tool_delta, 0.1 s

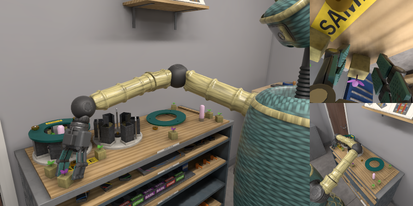R -295 439 650, -14 88 -45, 95 0 -31, 54. Base. Camera 1362, 0 28 96, 100 0 0

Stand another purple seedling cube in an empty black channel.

R500500500500500500500 B500500500
